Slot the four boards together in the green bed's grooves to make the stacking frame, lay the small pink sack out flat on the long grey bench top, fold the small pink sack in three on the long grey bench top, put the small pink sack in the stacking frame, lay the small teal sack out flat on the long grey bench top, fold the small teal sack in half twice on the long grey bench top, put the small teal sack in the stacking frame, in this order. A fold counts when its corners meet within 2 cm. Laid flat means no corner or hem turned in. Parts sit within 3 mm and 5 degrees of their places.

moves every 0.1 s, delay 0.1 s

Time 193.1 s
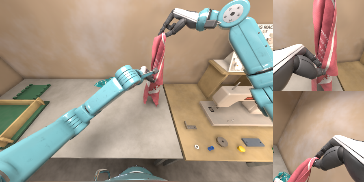C546 R529530366437573524455439566000t515538625i518552626m506545563e603551291 L523580348566573520519510402000t516461625i519449626m506456570e439586290 E500546

Lm500500497
Lm500500497
Lm500500497
Lm500500497
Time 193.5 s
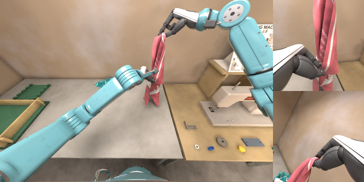C546 R529530366437573524455439566000t515538625i518552626m506545563e603551291 L523580348566573520519510402000t515462625i517449625m506456567e439586290 E500546

hold
Lm500499498
hold
hold
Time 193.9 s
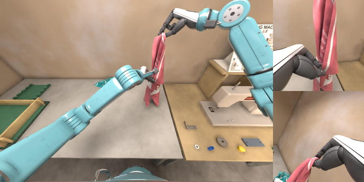C546 R529530366437573524455439566000t515538625i518552626m506545563e603551291 L523580348566573520519510402000t515462625i517449625m506456564e439586290 E500546

hold
hold
hold
hold
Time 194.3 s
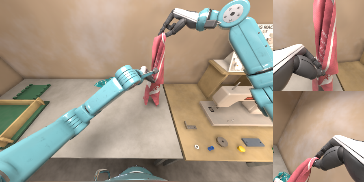C546 R529530366437573524455439566000t515538625i518552626m506545563e603551291 L523580348566573520519510402000t515462625i517449625m506455563e439586290 E500546

hold
hold
R500500504500502500500 L496495505502500501500
R501500508501503501500 L490490512504500502500
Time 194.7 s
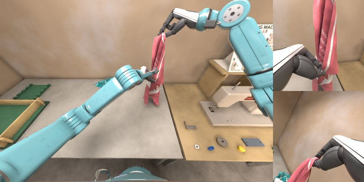C546 R529530366437573524455439566000t515538625i518552626m506545563e603551291 L523580348566573520519510402000t515462625i517449625m506455563e439586290 E500546

R502500514502505501500 L482483521507501504500
R502500519503508501500e498496502 L475477528509501505500
R502500522503510501500 L472473531510500505500
R503500522503510501500 L472473532511500505500
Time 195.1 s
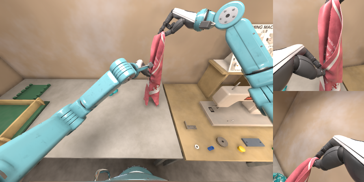C546 R530530371437572529460438567000t515538625i518552626m506545563e602551292 L518574354563574525517518403000t515462625i517449625m506455563e434582293 E500546

R503500522503509501500 L472473532511500506500e482479509
R503500522503509501500 L472473533511500506500
R503500522503509501500 L472473532511500506500
R503500522503510501500 L472474532511500506500
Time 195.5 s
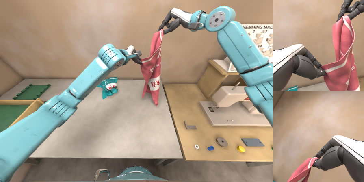C546 R531530382442570542471434569000t515538625i518552626m506545563e600550294 L504562370556574538515536408000t515463625i517450625m506455563e427574296 E500546

R503499522503510501500 L472473532511501506500
R502500522503510500500 L471474532511501505500
R502500522503509500500 L471474532511500505500
R502500522504509501500 L472474532511500505500
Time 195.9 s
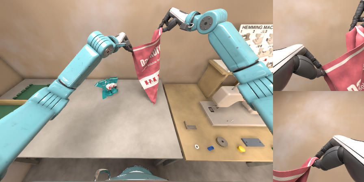C546 R533529391447567551480431570000t515538625i518552626m506545563e595550296 L494552383550572548510550414000t515463625i517450625m506455563e422566299 E500546

R503500522504510501500 L472473532511500506500
R503501522503510501500 L472474532511500506500
R502500521503509501500 L474475530511500505500e496477504
R502500519503508501500 L476478527510500505500
